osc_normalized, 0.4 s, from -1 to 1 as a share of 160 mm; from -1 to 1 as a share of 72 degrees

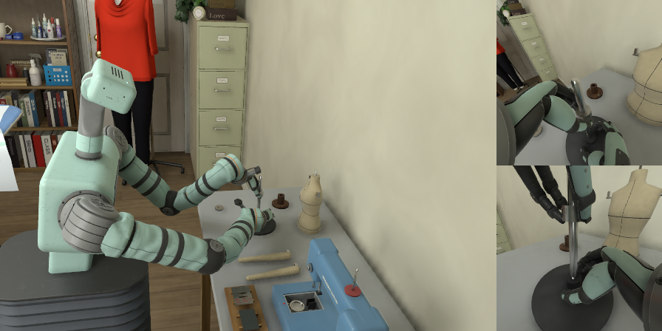R 586 186 28, -11 71 -70, 96 26 11, 48, tips 14 9 104, 18 69 105, 3 70 105. L 583 190 134, 53 -12 -84, -22 -97 0, 23, tips 13 -21 105, 18 -57 105, 4 -57 105. Base. Camera 231 -1056 860, 22 88 -43, 98 -21 6

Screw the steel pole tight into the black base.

[0.000, -0.003, 0.000, 0.000, 0.000, 0.000, 0.20, 0.000, 0.000, 0.000, 0.000, 0.000, 0.000, -0.001, -0.009, -0.006, 0.008, 0.005, -0.001, 0.001, 0.001, -0.304, 0.87, 0.006, -0.078, -0.017, 0.001, 0.055, -0.011, 0.000, 0.031, -0.005, 0.000, 0.000, 0.000]
